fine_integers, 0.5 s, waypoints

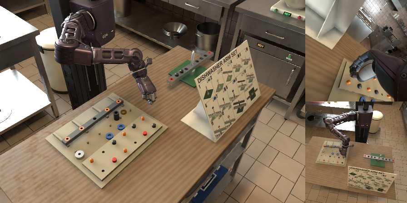R 537 -258 117, 4 -2 -100, 92 -40 4, 10, tips 12 28 104, 20 50 106, 5 50 105, -8 36 47, -18 35 43. Base. Camera 981 -1005 913, -37 64 -68, 86 51 1
53731,-25807,11692,25944,17068,293,960,1184,2808,10423,2019,5038,10619,475,5019,10507,-811,3593,4707,-1820,3476,4321,0,0,0

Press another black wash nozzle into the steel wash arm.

53882,-5337,12143,24140,19699,302,0,1505,4964,9536,1741,3626,10094,500,4119,10112,-816,3605,4678,-1770,3404,4306,-2,0,1
